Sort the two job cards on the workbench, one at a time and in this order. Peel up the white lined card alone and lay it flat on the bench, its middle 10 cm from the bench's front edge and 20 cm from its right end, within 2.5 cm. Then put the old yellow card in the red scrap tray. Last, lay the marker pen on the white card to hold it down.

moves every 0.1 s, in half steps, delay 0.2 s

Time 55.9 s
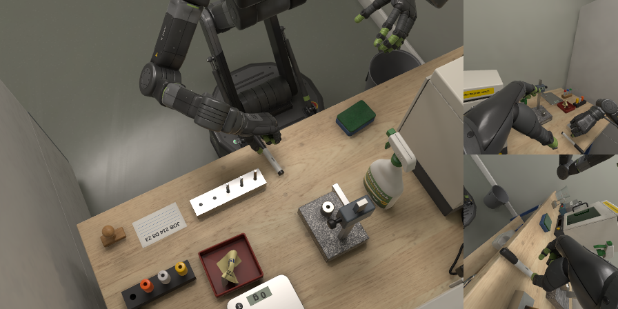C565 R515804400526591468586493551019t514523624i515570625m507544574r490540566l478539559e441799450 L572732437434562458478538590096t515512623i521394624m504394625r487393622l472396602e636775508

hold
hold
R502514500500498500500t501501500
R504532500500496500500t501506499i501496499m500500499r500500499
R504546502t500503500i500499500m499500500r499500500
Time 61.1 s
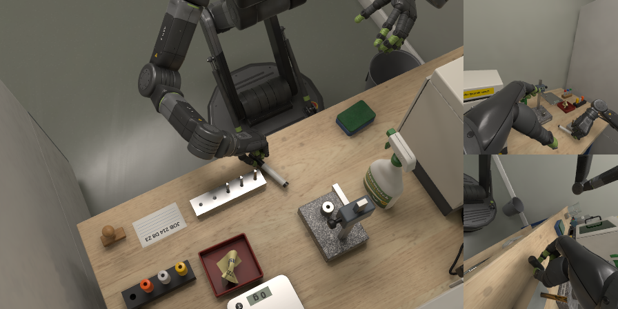C565 R508810394531591473572496570004t515534624i516561625m507544564r491541557l479541552e441795446 L572732437434562458478538590096t515512623i521394624m504394625r487393622l472396602e636775508

Rr500501499l500501499
hold
hold
hold
R502476502
R500452502e489472483
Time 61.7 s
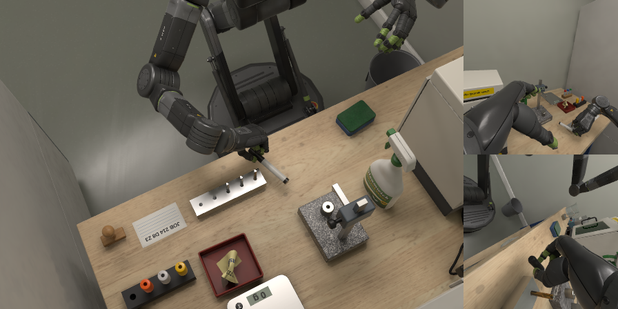C565 R508806394531591473571496570004t515534624i516561625m507545563r490542556l478542551e441794445 L572732437434562458478538590096t515512623i521394624m504394625r487393622l472396602e636775508

R496420498e492458471
R484404493500504500500e502460470
R460408475500522498500e491468483
R433428457500546500500e466472502
R417462448500564500500e444482520
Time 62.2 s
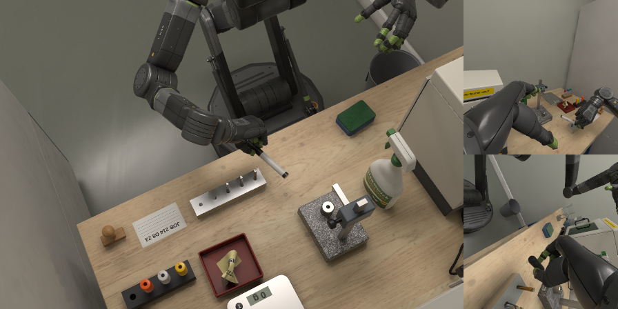C565 R505788392529591472575496566004t515534624i516561625m507545563r490542556l478542551e440786439 L572732437434562458478538590096t515512623i521394624m504394625r487393622l472396602e636775508

R415484448500572500500e442492532
R423498450500574500500e447500536
R429498453498574500500e457502535
R435498455498574500500
R435500455500574502500
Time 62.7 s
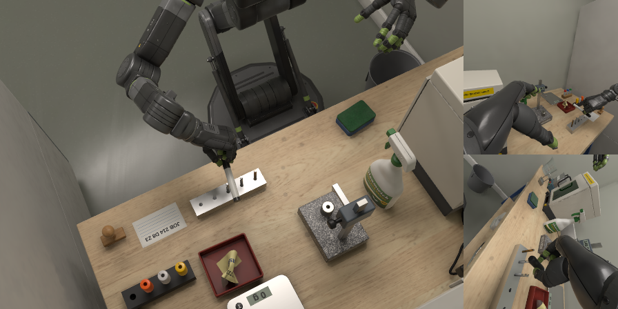C565 R484784378509591461599496513004t515534624i516561625m507545563r490542556l478542551e427783446 L571732437434562458478538590096t515512623i521394624m504394625r487393622l472396602e636775508

R435500453500576502500
R433500451498574502500
R431500449498574500500
R428504447500574500500
R426526447500574500500e510510497
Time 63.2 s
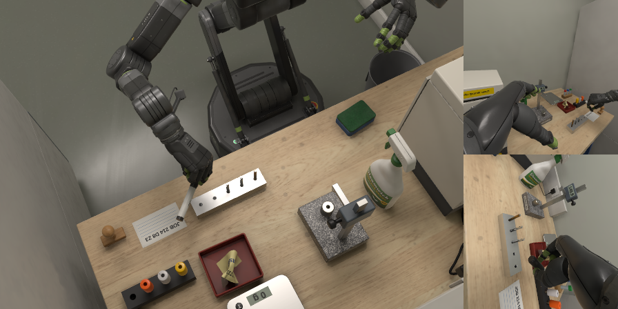C565 R466785366484591463587496451004t515534624i516561625m507545563r490542556l478542551e422782450 L572732437434562458478538590096t515512623i521394624m504394625r487393622l472396602e636775509

R429554449500570502500
R454584467500548502500
R477600482498524502500
R494592498
R500566502
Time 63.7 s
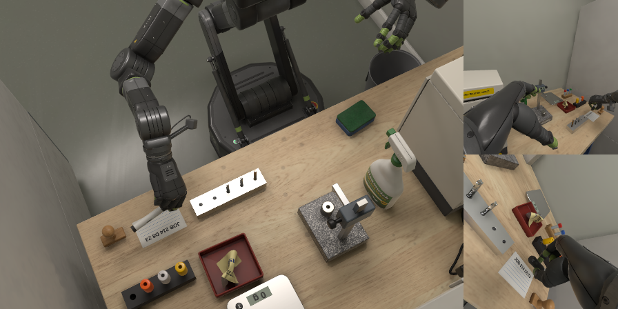C565 R451799356469592475555496417004t515534624i516561625m507545563r490542556l478542551e425788452 L572732437434562458478538590096t515512623i521394624m504394625r487393622l472396602e636775508

R502532504500500502500
R502510504
hold
R502498502
hold
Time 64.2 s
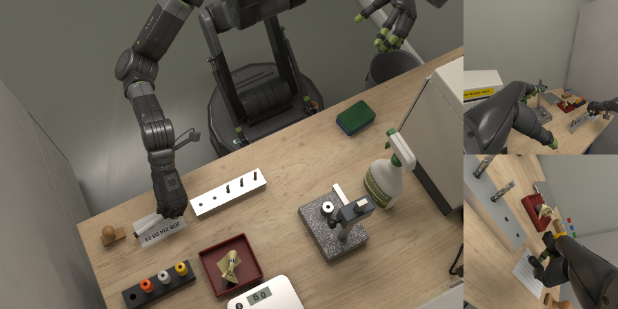C565 R451809357468591475555496417004t515534624i516561625m507545563r490542556l478542551e425792455 L572732437434562458478538590096t515512623i521394624m504394625r487393622l472396602e636775508

hold
R502510502
R502522500
R502528500
R502524500
R502518502
R502512502
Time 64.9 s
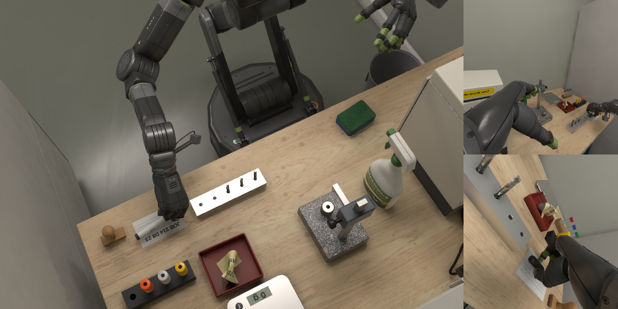C565 R451813356468591475555496417004t515534624i516561625m507545563r490542556l478542551e426794456 L572732437434562458478538590096t515512623i521394624m504394625r487393622l472396602e636775508

hold
hold
hold
Rt501511497i502488496
Rt501504499i501496499
Rt500499500i500501500
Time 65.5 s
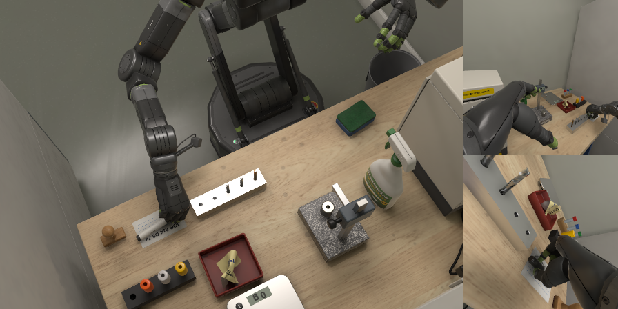C565 R451816356468591475555496417004t515534624i516561625m507545563r490542556l478542551e427794457 L572732437434562458478538590096t515512623i521394624m504394625r487393622l472396602e636775508

Rt500499500
Rt500498500i500502500
R500498502t500498500i500502500
Rt500494500i500506500m500500502r500499502l500499501
Rt500493500i500507500m500500504r500497503l501497503
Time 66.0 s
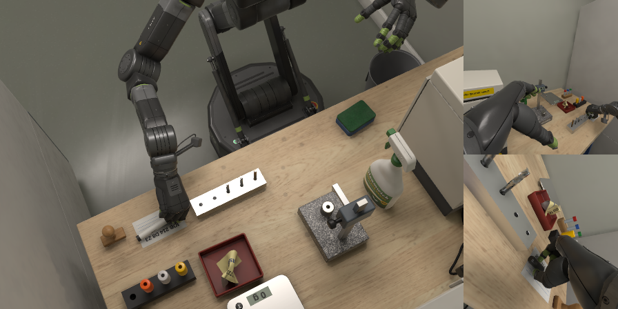C565 R451816356468591475555496417008t515531624i516564625m507545563r490542556l478542551e426794457 L572732437434562458478538590096t515512623i521394624m504394625r487393622l472396602e636775508

Rt500494500m500500506r500498506l501498505
Rt500496500m500500506r500499504l500499503
Rm499500506r500500503l500501504
Rm499499505r500501504l500499504
Ri499500500m500500502r500500504l501499504
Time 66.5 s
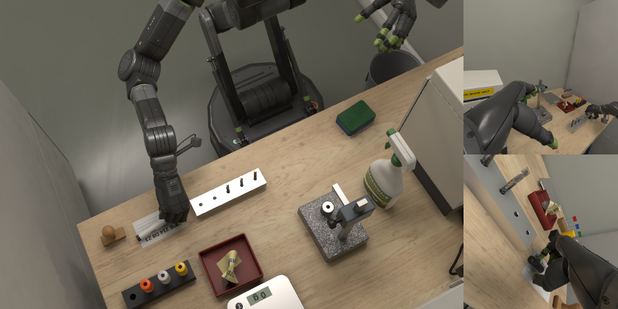C565 R451816356468591475555496417019t515524624i516570625m507545570r490540561l478540555e426794457 L572732437434562458478538590096t515512623i521394624m504394625r487393622l472396602e636775508

Rm500500502r500501503
Rm500500501r500500502
hold
R502488502
R502472502
R500446504
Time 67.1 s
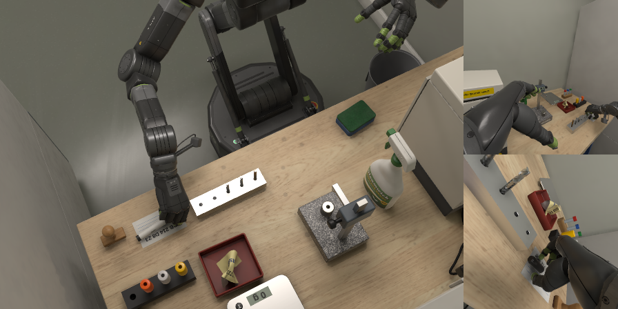C565 R451815356468591475555496417019t515523624i515571625m506544574r490540566l479539559e426794457 L572732437434562458478538590096t515512623i521394624m504394625r487393622l472396602e636775508

R497420508e485468483
R491402515e479458482
R486390525e475456486
R480388535
R477398540
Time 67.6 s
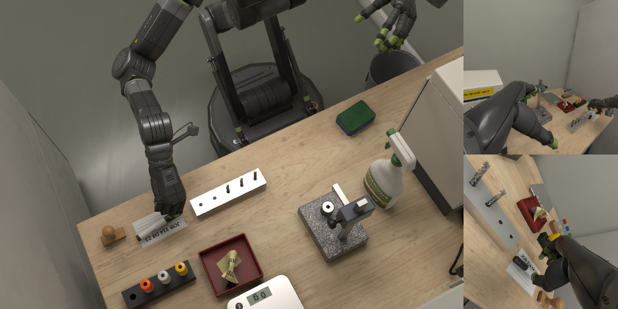C565 R450796359468591474555496417019t515523624i515571625m506544574r490540566l479539559e423787453 L572732437434562458478538590096t515512623i521394624m504394625r487393622l472396602e636775509

R477414538
R482436531
R488458521
hold
hold
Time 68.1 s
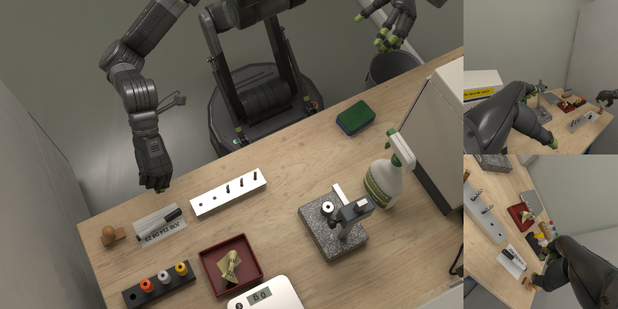C565 R445778366468591474555496417019t515523624i515571625m506544574r490540566l479539559e418779453 L572732437434562458478538590096t515512623i521394624m504394625r487393622l472396602e636775509

hold
hold
hold
hold
hold
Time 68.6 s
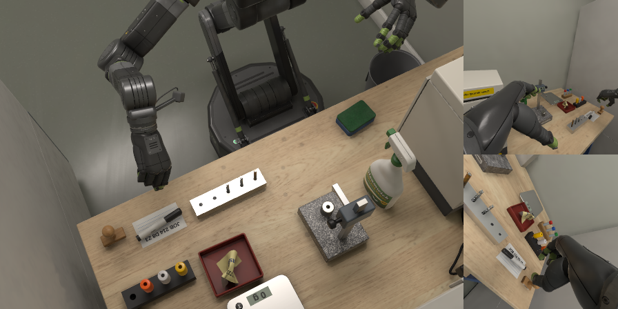C565 R445777367468591475555496417019t515523624i515571625m506544574r490540566l479539559e417779453 L572732437434562458478538590096t515512623i521394624m504394625r487393622l472396602e636775509

hold
hold
hold
hold
hold
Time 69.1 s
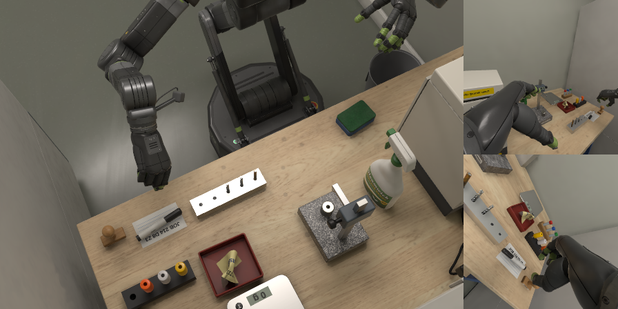C565 R445777367468591475555496417019t515523624i515571625m506544574r490540566l479539559e417779453 L572732437434562458478538590096t515512623i521394624m504394625r487393622l472396602e636775509

done
